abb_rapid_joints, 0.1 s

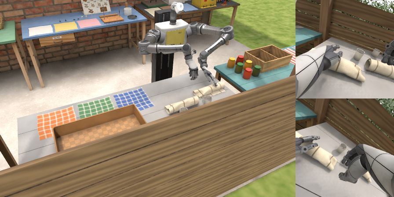R joints 87 59 -68 95 -111 75 -122, 678 -150 157, 0 0 -100, 100 1 0, 32, tips 15 26 134, 25 75 135, 6 75 135, -11 76 131. L joints 96 41 -96 106 -154 57 -17, 687 -39 75, 38 -70 -61, -89 -46 -3, 40, tips 30 -104 101, 29 -155 104, 5 -166 110, -19 -156 105. Torso joints 564. Base. Camera 1966 -1145 1188, -71 33 -62, 42 91 0
T_ROB_R: MoveAbsJ [87.2,58.5,-68.1,95.3,-111.1,74.9,-121.9], vmax, fine, tool0;
T_ROB_R: g_MoveTo 32.2;
T_ROB_R: Set_thumb [14.6,26.3,134.0];
T_ROB_R: Set_index [24.9,74.6,135.3];
T_ROB_R: Set_middle [6.5,74.6,134.8];
T_ROB_R: Set_ring [-11.1,75.6,131.4];
T_ROB_L: MoveAbsJ [95.6,41.1,-95.9,106.3,-153.7,56.8,-17.1], vmax, fine, tool0;
T_ROB_L: g_MoveTo 40.0;
T_ROB_L: Set_thumb [30.4,-104.2,100.9];
T_ROB_L: Set_index [28.7,-154.9,104.4];
T_ROB_L: Set_middle [4.7,-165.9,110.0];
T_ROB_L: Set_ring [-18.8,-156.4,105.1];
Set_torso [564.2];
Set_base [0.0,0.0,0.0];

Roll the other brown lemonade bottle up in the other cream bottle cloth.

T_ROB_R: Set_thumb [14.1,26.4,134.0];
T_ROB_R: Set_index [24.7,75.2,135.4];
T_ROB_R: Set_ring [-11.1,75.7,131.4];
T_ROB_L: MoveAbsJ [95.4,41.0,-95.9,106.5,-154.0,57.1,-16.9], vmax, fine, tool0;
T_ROB_L: g_MoveTo 40.1;
T_ROB_L: Set_thumb [30.1,-103.9,101.5];
T_ROB_L: Set_index [28.7,-155.0,104.3];
T_ROB_L: Set_middle [4.9,-165.8,109.6];
T_ROB_L: Set_ring [-18.6,-157.2,104.2];
Set_base [0.0,-0.1,0.0];
